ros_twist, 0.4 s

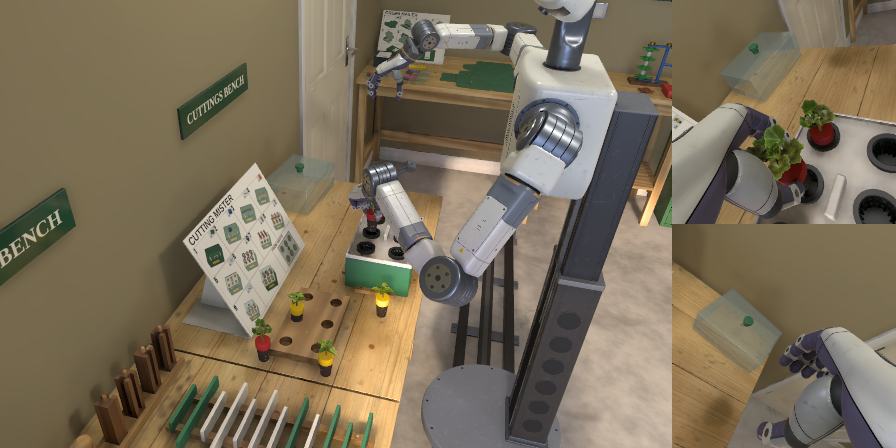R 500 -383 1181, 0 0 -100, 100 0 0, 65, tips 15 7 125, 21 87 125, 4 87 125, -12 88 122, -27 88 109. L 448 2 978, -15 -22 -96, -71 70 -5, 29, tips 15 -24 124, 24 -68 125, 6 -68 125, -10 -42 56, -22 -41 51. Base. Camera 227 1280 1771, 21 -81 -54, -96 -26 2

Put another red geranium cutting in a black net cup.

right_twist: {linear: {x: 0.000, y: 0.000, z: 0.000}, angular: {x: 0.00, y: 0.00, z: 0.00}}
right_gripper: {position: 0.065}
right_thumb: {thumb_x: 0.000, thumb_y: 0.000, thumb_z: 0.000}
right_index: {index_x: 0.000, index_y: 0.000, index_z: 0.000}
right_middle: {middle_x: 0.000, middle_y: 0.000, middle_z: 0.000}
right_ring: {ring_x: 0.000, ring_y: 0.000, ring_z: 0.000}
right_little: {little_x: 0.000, little_y: 0.000, little_z: 0.000}
left_twist: {linear: {x: -0.001, y: -0.004, z: -0.034}, angular: {x: 0.05, y: -0.01, z: 0.00}}
left_gripper: {position: 0.014}
left_thumb: {thumb_x: 0.000, thumb_y: 0.000, thumb_z: 0.000}
left_index: {index_x: 0.000, index_y: 0.000, index_z: 0.000}
left_middle: {middle_x: 0.000, middle_y: 0.000, middle_z: 0.000}
left_ring: {ring_x: 0.000, ring_y: 0.000, ring_z: 0.000}
left_little: {little_x: 0.000, little_y: 0.000, little_z: 0.000}
cmd_vel: {linear: {x: 0.000, y: 0.000}, angular: {z: 0.000}}
